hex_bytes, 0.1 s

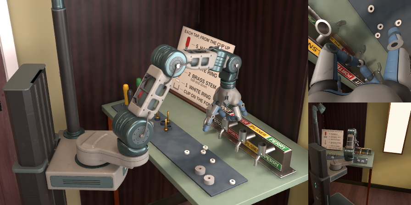R 273 899 1539, 0 100 0, -56 0 83, 11, tips 0 -15 127, 106 0 152, 0 15 127, -106 0 151. Base. Camera 1011, -1 46 89, 100 2 0

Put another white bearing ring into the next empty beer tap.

800800800800800800EFC8007F481180080080080081A80D800800800800800800
